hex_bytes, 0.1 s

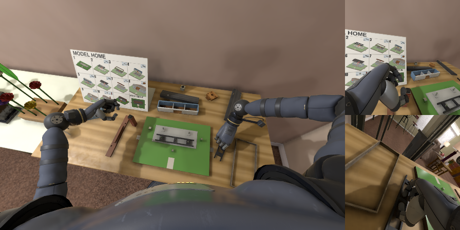R 271 683 229, 0 100 0, -50 0 -86, 9, tips 17 30 106, 18 64 107, 6 44 74, -10 40 66, -22 39 60. L -253 526 325, 75 66 1, -13 18 -98, 7, tips 17 -31 107, 18 -63 108, 6 -43 74, -10 -40 66, -21 -39 60. Base. Camera 1478, 0 86 51, 100 0 0

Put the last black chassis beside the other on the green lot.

800800800800800800EB88008218008007E6806800800800800800800800800800800800800800800800EDC800800800800800800800800800800800800800800800800800800
